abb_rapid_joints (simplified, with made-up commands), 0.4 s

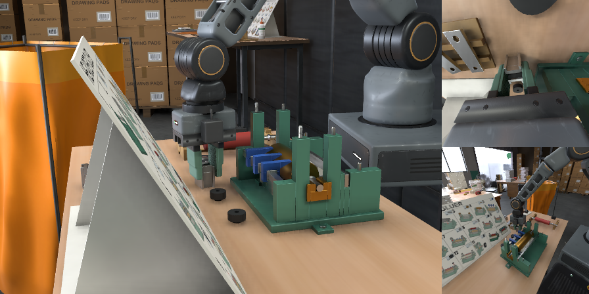R joints -26 37 104 0 40 96, 471 200 32, 0 0 -100, -94 -33 0, 25. Torso joints 462. Base. Camera 490 1069 297, -5 -97 -25, -100 6 -3
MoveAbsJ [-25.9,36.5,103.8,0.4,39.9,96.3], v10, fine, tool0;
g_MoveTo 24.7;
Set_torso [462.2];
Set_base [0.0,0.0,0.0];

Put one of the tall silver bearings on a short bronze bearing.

MoveAbsJ [-25.8,33.5,104.1,0.3,42.6,96.3], v30, fine, tool0;
g_MoveTo 12.5;
